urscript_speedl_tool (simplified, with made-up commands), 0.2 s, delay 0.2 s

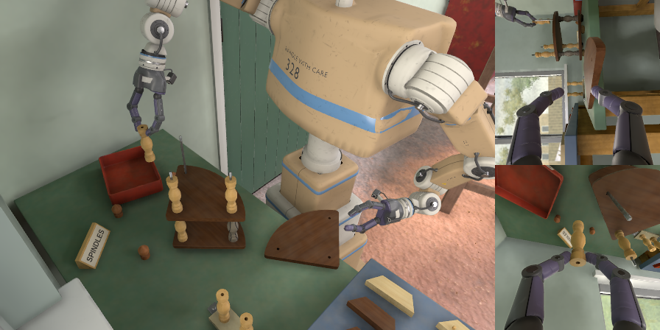R -255 504 716, -22 91 -34, 84 0 -55, 18, tips 0 -17 146, 0 18 146. L 289 763 641, -96 0 -28, 0 100 0, 43, tips 0 30 146, 0 -29 146. Base. Camera 802, 0 66 75, 100 0 0

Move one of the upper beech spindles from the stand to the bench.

right: speedl(in_tool([0.045, -0.060, 0.240, 0.13, -0.01, 0.31]), a=5)
right: rq_move(248)
right: set_thumb([0.000, 0.000, 0.000])
right: set_index([0.000, 0.000, 0.000])
left: speedl(in_tool([-0.036, -0.072, 0.138, -0.28, 0.59, 0.76]), a=5)
left: rq_move(168)
left: set_thumb([0.000, 0.000, 0.000])
left: set_index([0.000, 0.000, 0.000])
set_base([0.000, 0.000, 0.00])
